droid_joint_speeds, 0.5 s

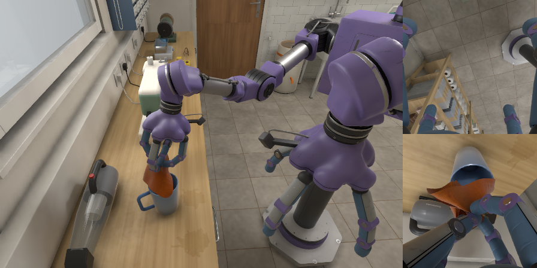R joints 68 6 48 44 -123 13, 844 -335 217, 29 -3 -96, 87 43 25, 0, tips 0 14 171, 15 0 172, 1 31 175, -16 -1 167. L joints 91 -14 23 118 151 -152, 765 71 340, 0 0 -100, -24 -97 0, 195, tips 0 110 179, 110 0 179, 0 -110 179, -110 0 179. Camera 1115 112 748, -55 -54 -64, -70 71 -1

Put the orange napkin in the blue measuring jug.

[0.26, -0.01, -0.68, -0.14, 0.24, -0.15, 1.00, 0.000, 0.000, 0.000, 0.000, 0.000, 0.000, 0.000, 0.000, 0.000, 0.000, 0.000, 0.000, 0.00, 0.00, 0.00, 0.00, 0.00, 0.00, 0.00, 0.000, 0.000, 0.000, 0.000, 0.000, 0.000, 0.000, 0.000, 0.000, 0.000, 0.000, 0.000]
